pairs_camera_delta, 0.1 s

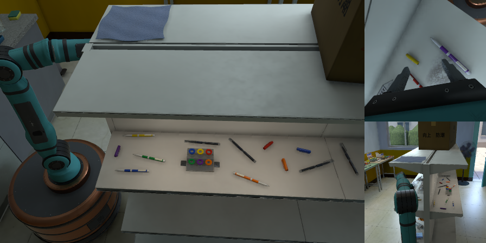R -152 -126 1297, 7 92 39, -71 -23 66, 82. Base. Camera 923, -4 -67 -74

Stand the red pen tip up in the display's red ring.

position x=+36 y=-5 z=+6 rotation rx=-7.1 ry=-21.1 rz=-5.6 grip=-40 | base forward=+0 left=+0 turn_left=+0.0
